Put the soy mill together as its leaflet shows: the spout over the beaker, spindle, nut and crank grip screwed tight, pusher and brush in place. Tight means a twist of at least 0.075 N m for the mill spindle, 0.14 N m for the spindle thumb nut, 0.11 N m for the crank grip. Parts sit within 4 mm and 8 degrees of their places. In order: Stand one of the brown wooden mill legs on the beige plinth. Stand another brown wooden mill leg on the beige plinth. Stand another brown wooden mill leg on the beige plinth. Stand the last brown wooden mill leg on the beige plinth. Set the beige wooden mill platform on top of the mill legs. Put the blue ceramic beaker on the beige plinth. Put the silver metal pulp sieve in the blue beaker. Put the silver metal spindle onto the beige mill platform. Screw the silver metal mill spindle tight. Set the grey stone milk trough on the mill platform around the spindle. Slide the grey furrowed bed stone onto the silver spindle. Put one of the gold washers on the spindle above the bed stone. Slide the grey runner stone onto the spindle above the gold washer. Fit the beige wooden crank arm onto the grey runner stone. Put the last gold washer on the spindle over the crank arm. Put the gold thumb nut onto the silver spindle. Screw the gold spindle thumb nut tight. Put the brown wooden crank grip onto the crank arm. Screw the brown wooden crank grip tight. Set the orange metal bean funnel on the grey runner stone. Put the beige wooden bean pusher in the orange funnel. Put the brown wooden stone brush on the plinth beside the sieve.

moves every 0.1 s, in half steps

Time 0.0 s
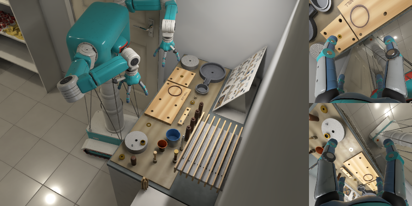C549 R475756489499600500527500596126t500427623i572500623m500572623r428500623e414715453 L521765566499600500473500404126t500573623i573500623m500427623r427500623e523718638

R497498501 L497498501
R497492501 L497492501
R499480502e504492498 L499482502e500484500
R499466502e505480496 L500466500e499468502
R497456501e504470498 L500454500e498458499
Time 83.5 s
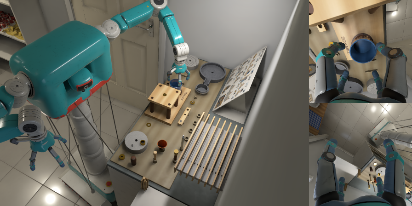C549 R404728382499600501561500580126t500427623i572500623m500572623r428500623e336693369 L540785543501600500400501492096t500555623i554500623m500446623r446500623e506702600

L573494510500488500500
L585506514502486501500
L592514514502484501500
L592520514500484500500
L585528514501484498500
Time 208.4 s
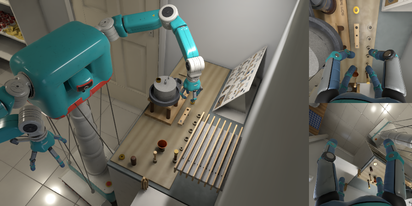C549 R404729382499600501561500580126t500427623i572500623m500572623r428500623e336694369 L548765487500600501595500531048t500534623i527500622m500473622r472500622e520688550

L500602500t500501501i509500502m500491502r492500502
L501600503
L499600502
L497596501
L493582503
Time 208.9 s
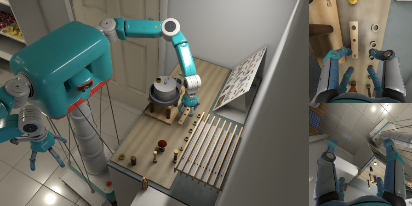C549 R404729382499600501561500580126t500427623i572500623m500572623r428500623e336694369 L548793487500600500595500531055t500535623i534500623m500466623r466500623e522703545

L488564507
L481540511
L473520515
L478506512
hold
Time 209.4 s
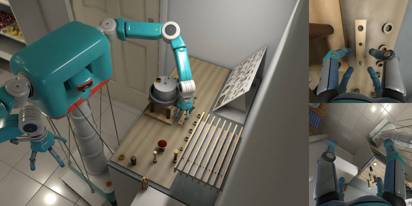C549 R404728382499600501561500580126t500427623i572500623m500572623r428500623e336694369 L544802489500600500595500531056t500535623i535500623m500466623r465500623e523708546

hold
hold
hold
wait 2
L501498503
hold
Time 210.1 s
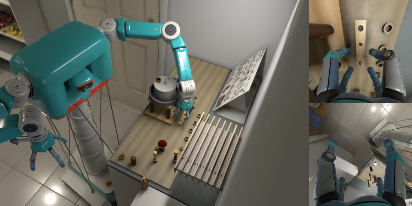C549 R404729382499600501561500580126t500427623i572500623m500572623r428500623e336694369 L544802489500600500595500531056t500535623i535500623m500466623r465500623e523708546

hold
hold
L498516499500502500500
L498536499t500495500i496500500m500504500r504500500
L497544501i495500500m500505500r505500500
L499536502500500500500t500495500r505500500
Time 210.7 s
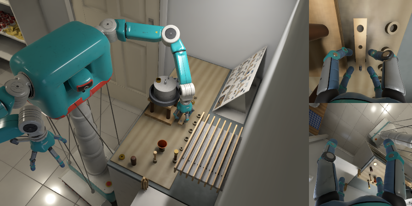C549 R404729382499600501561500580126t500427623i572500623m500572623r428500623e336694369 L544809489500600500595500530050t500531623i532500623m500468623r468500623e522713544

L499520502t500495500i495500500m500505500r505500500
Lt500495500i495500500m500505500r505500500
Lt500495500m500505500r505500500
Lt500494500i495500500m500505500r505500500
Lt500499500i500500501m500501500r502500500
Lt500495498i494500498m500507498r506500498
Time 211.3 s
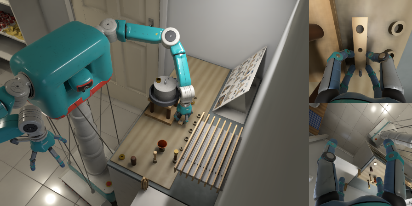C549 R404729382499600501561500580126t500427623i572500623m500572623r428500623e336694369 L544812489500600500595500530038t500525624i527500624m500473624r474500624e522715543

Lt500491496i487500495m500513495r512500495
Lt500488494i482500492m500518492r517500492
L499494502t500489495m500516493r516500493
L501478498r515500494
L505458496i485500494
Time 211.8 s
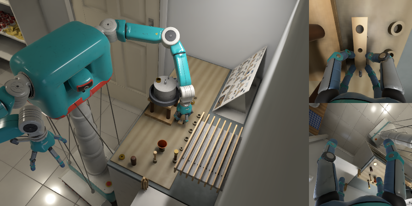C549 R404729382499600501561500580126t500427623i572500623m500572623r428500623e336694369 L544810489500600500595500530034t500523622i525500622m500476622r476500622e522714543

L511432495
L513410495
L508400496e499442512
L501396498e496438517
L499392502e495442518
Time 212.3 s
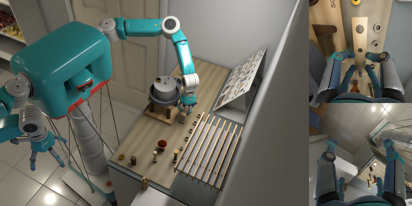C549 R404729382499600501561500580126t500427623i572500623m500572623r428500623e336694369 L546787488500600500595500530034t500523622i525500622m500476622r476500622e522700547

L498392503
L496394507
L492398512502504501500
L488414518502526501500
L484430523500550500500
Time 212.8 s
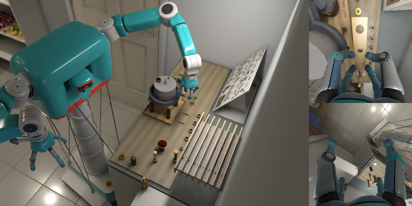C549 R404729382499600501561500580126t500427623i572500623m500572623r428500623e336694369 L545759490500600500598500522034t500523622i525500622m500476622r476500622e520686555

L485448526500570500500
L485462526502582501500
L484472523502584501500
L485474522500586500500e494492527
L483478525500586500500e492490526
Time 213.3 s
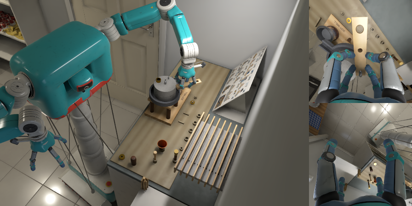C549 R404729382499600501561500580126t500427623i572500623m500572623r428500623e336694369 L541749497500600500586500449034t500523622i525500622m500476622r476500622e518683564

L483482525499586502500
L485484526501586503500
L485486526502586501500
L483488525500586500500
L482490527500586500500
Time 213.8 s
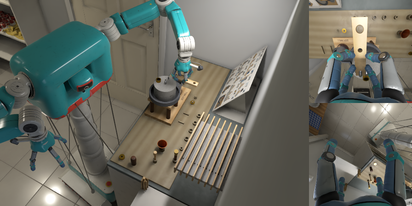C549 R404729382499600501561500580126t500427623i572500623m500572623r428500623e336694369 L537746504500600500521500402034t500523622i525500622m500476622r476500622e516683572

L484490528500586500500
L484490528500586500500e488494528
L483492529500586500500
L481492528500586500500
L479492532500586500500
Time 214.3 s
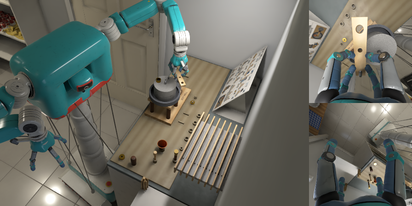C549 R404729382499600501561500580126t500427623i572500623m500572623r428500623e336694369 L532744511501600500443500418034t500523622i525500622m500476622r476500622e513683580

L478494536501584503500
L475500541501578503500
L473506544500566500500
L477514538500540500500
L484522523
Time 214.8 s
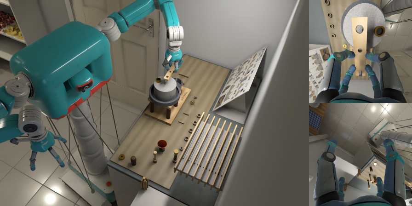C549 R404728382499600501561500580126t500427623i572500623m500572623r428500623e336694369 L526746522500600500405500468034t500523622i525500622m500476622r476500622e508685591

L493516510
hold
L499498502500500500500t500490496i484500494m501515494r514500495
Lm501515494
Lm501515493
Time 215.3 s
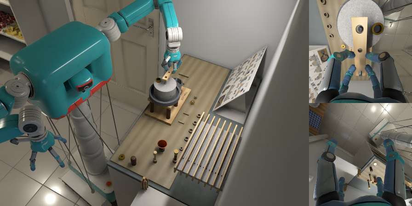C549 R404729382499600501561500580126t500427623i572500623m500572623r428500623e336694369 L525748523500600500405500469034t500523623i525500622m500476622r476500622e507685592

L497500501498500499500m501515493
L496504502498502499500m501515493
L497504505498502499500m501515494
L499504504498502499500m501515494
L499506502m501515494
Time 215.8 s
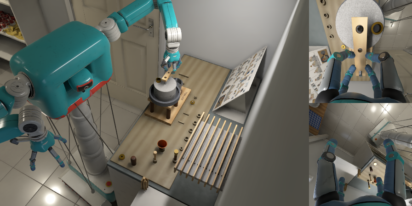C549 R404728382499600501561500580126t500427623i572500623m500572623r428500623e336694369 L525749524501600499404500470034t500523623i525500622m500476622r476500622e507685593

L499508502m501515494
L499508502m501515494
L499508502m501515494
L497508501m501515494
L498508499m502515494
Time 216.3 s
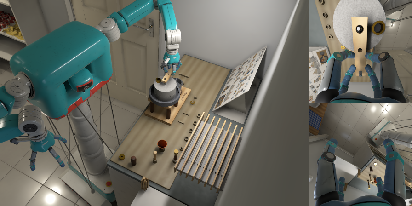C549 R404729382499600501561500580126t500427623i572500623m500572623r428500623e336694369 L525752524501600499404500471034t500523623i525500622m500476622r476500622e507686593

L500508500m502515494
L499508502m502515494
L499508502m502515494
L497506501m502515494
L497504501m502515494
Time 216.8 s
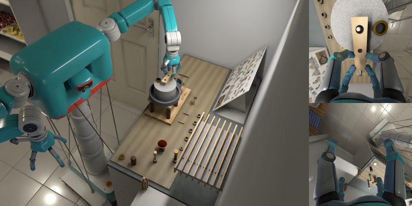C549 R404728382499600501561500580126t500427623i572500623m500572623r428500623e336694369 L525755524501600499404500471034t500523622i525500622m500476622r476500623e507687593

Lm502515494
Lm502515494
Lm502515494
L499500502m502515494r515499494
L499506502m502515494
L499510502m502515494
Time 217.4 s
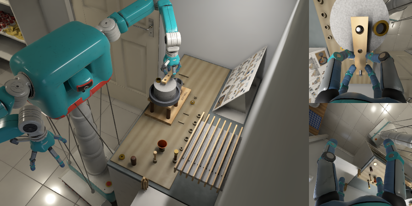C549 R404729382499600501561500580126t500427623i572500623m500572623r428500623e336694369 L525756524501600498404500471034t500523622i525500622m500476622r476500623e507687593

L497510501m502515494
L497508501m502515494
L497506501m502515494
Lm502515494
Lm502515494
Lm502515494
Lm502515494
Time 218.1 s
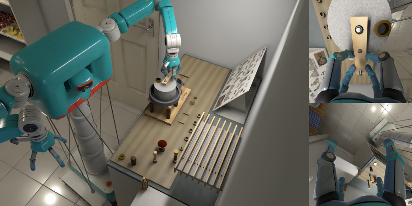C549 R404729382499600501561500580126t500427623i572500623m500572623r428500623e336694369 L525758523501600499405500470034t500523622i525500622m500476622r476500623e508688592

L499494502504502498500m502515494e502492494
L497490501505502496500m502515494
L498488499505502496500m502515494
L498488499507502497500m502515494
L497488501507500497500m502515494
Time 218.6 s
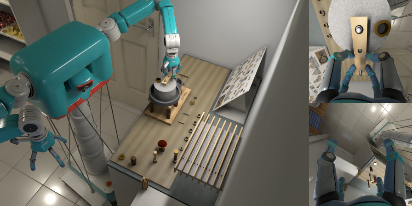C549 R404729382499600501561500580126t500427623i572500623m500572623r428500623e336694369 L525756523503600503404504471034t500523622i525500623m500476622r476500623e509686590

L497490501507500497500m502515494
L497492501504502498500m502515494
Lm502515494
L499496502m502515494
Lm502515494
Lm502515494
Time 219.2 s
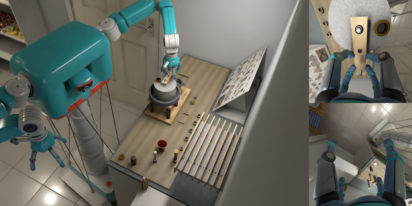C549 R404729382499600501561500580126t500427623i572500623m500572623r428500623e336694369 L525755523505600506404506472034t500523622i525500623m500476622r476500623e509686589

L499500502m502515494
L499502502i484500493m502515494
Lm502515494
Lm502515494r515500493
Lt500491497m502515494
Lm502515494
Lm502515494
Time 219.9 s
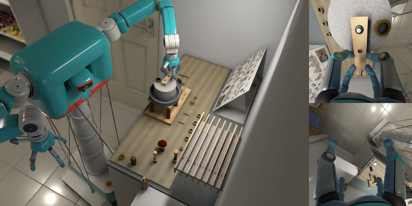C549 R404729382499600501561500580126t500427623i572500623m500572623r428500623e336694369 L525756523505600506404506472034t500523623i525500622m500476622r476500622e509686589

L497502501m502514494
L497508501m502514494
L499510502m502514494
L498506503m502514494
Lm502514494
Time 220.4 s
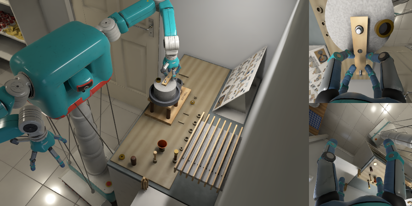C549 R404729382499600501561500580126t500427623i572500623m500572623r428500623e336694369 L525758523505600506404506472034t500523623i525500622m500476622r476500622e510687589

L497500501m502514494
Lm502514494
Lm502514494
L499498502500500500500m502514494
Lm502514494
Lm502514494r515500494
Lm502514494
Lm502514494
Lm502514494
Lm502514494
Lm502514494
Li485500494m502514494r514500494
Lt500496499i493500498m501507498r507500498
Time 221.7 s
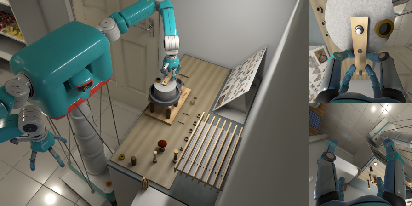C549 R404729382499600501561500580126t500427623i572500623m500572623r428500623e336694369 L525758523504600506404506471034t500523623i525500622m500476622r476500622e510687589

Lt500501500i500500501m500500501r500500501
Lt500502500i502500500m500498500r498500500
Lt500503500i503500500m500497500r497500500
Lt500503500i503500499m500497499r497500499
Lt500509500i508500500m500492500r492500500
Lt500511500i509500500m500492500r492500500
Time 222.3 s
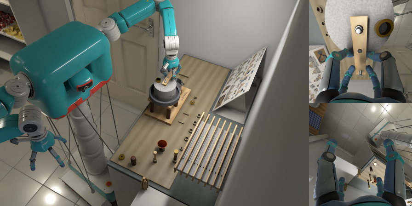C549 R404729382499600501561500580126t500427623i572500623m500572623r428500623e336694369 L525758523504600506404506472043t500527623i529500623m500471623r471500623e510687589

L497498501t500511500i506500500m500494500r494500500
Lt500508500i504500500m500497500
Lt500506500i503500500
Li501500500
Lt500494499i491500498m500509498r509500498
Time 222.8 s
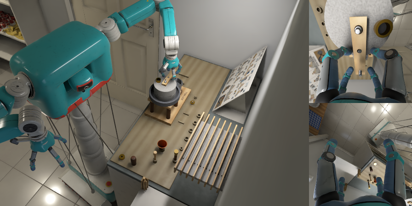C549 R404729382499600501561500580126t500427623i572500623m500572623r428500623e336694369 L525758523504600506404506472060t500539622i536500623m500466623r465500623e510687589

L500486500t500484497i479500494m500521494r521500494
L500468500t500475492i468500487m500532486r532500486
L503452502t500502502i507500502m500492502r493500502
L509446501t500508503i513500505m500485505r486500505
L527462499t500508505i515500508m500484508r484500508
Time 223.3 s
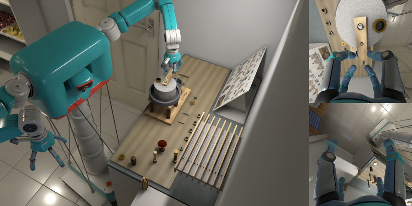C549 R404728382499600501561500580126t500427623i572500623m500572623r428500623e336694369 L527748523505600506404506472044t500530622i527500622m500473622r473500622e508685590

L552484499i505500502m500495502
L572510498499500502500
L586530498496500502500
L585546499
L573554499497498501500
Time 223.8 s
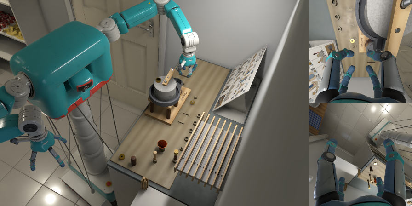C549 R404729382499600501561500580126t500427623i572500623m500572623r428500623e336694369 L548755523503600504404504471044t500529623i529500623m500472623r471500624e513688584

L559564499497498501500e520524470
L549574499497498501500
L539584500497500501500
L528596502496500502500
L519600501
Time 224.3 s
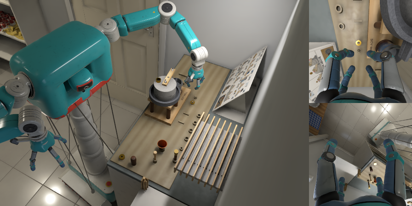C549 R404729382499600501561500580126t500427623i572500623m500572623r428500623e336694369 L559779522500600502405500470044t500529623i529500623m500472623r471500624e518698576

L512602501497498501500
L506600502
L502596501498500499500e510546475
L499582502
L498558499
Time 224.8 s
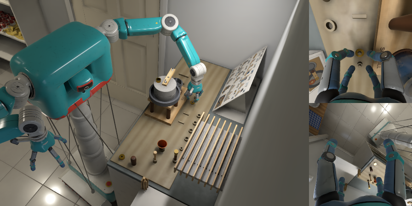C549 R404729382499600501561500580126t500427623i572500623m500572623r428500623e336694369 L560805522500600500405500469044t500529623i529500623m500472623r471500624e521712569

L497532501
L499512502
L499500502
hold
hold
L500504500
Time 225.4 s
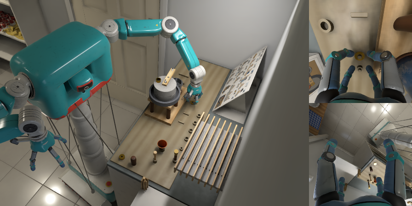C549 R404729382499600501561500580126t500427623i572500623m500572623r428500623e336694369 L560808522500600500405500469044t500529623i529500623m500472623r471500624e521715568

L501516498497500501500t500499500r502500500
L501522498t500495500i496500501m500504501r506500500
L502522501t500495500
L500516500t500495500i495500500m500505500r506500500
Lt500495500i494500500m500506500r506500500
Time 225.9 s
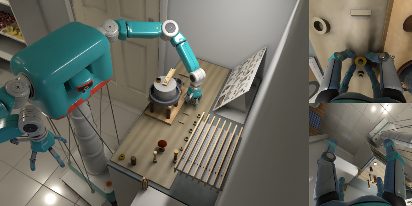C549 R404729382499600501561500580126t500427623i572500623m500572623r428500623e336694369 L561814522500600499405499469035t500523623i525500624m500475624r477500624e521719566

Lt500495500i494500500m500506500r506500500
Lt500495500i494500500m500506500r506500500
Lt500495500i494500500m500506500r507500500
Lt500498499i498500499m500507499r502500499
Lt500496498i494500497m500506497r507500497
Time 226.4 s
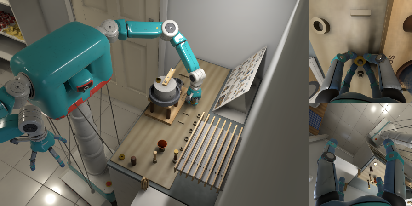C549 R404729382499600501561500580126t500427623i572500623m500572623r428500623e336694369 L561814522500600499405499469025t500519624i521500624m500481624r482500624e521719566

Lt500495497i491500496m500508496r509500495
hold
Li493500497m500506497r507500497
hold
hold
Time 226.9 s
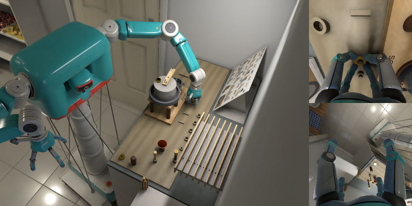C549 R404729382499600501561500580126t500427623i572500623m500572623r428500623e336694369 L561814522500600499405499469023t500518623i519500623m500482623r483500623e521719566

L499478502t500497499i495500498m500504498r505500498
L499454502
L498428499
L496410499
L491398499
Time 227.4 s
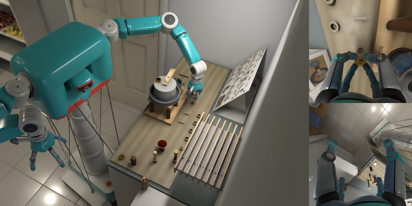C549 R404729382499600501561500580126t500427623i572500623m500572623r428500623e336694369 L560797522500600499405500469023t500518623i519500623m500482623r483500623e521711571

L485394497
L477396494
L470398492e488448521
L460404488e487450520
L452408485e486456517
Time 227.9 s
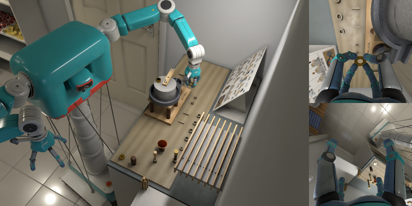C549 R404728382499600501561500580126t500427623i572500623m500572623r428500623e336693369 L552769519500600499405500470023t500518623i519500623m500482623r483500623e517696578

L442414483e486462514
L434420480
L426428477
L420434475
L419444474502500501500
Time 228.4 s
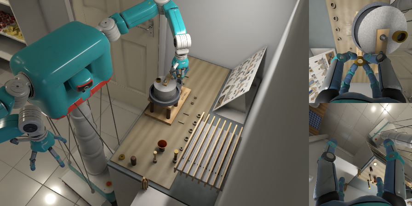C549 R404728382499600501561500580126t500427623i572500623m500572623r428500623e336694369 L533749513500600499405500470023t500518623i519500623m500482623r483500623e513687582

L419454474
L429474476t500496498i495501498r505501498
L445498482i495501498r505501498
L465518491i495501498r505501498
L483528496i495501498r505501498
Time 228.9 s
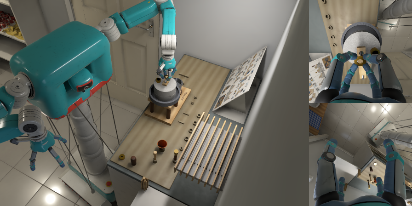C549 R404729382499600501561500580126t500427623i572500623m500572623r428500623e336694369 L518748508500600500405500470023t500518623i519500623m500482623r483500623e514684579

L494518498
L497504501
hold
L499498502
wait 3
L500498500
Li494501498m501504499r505501498
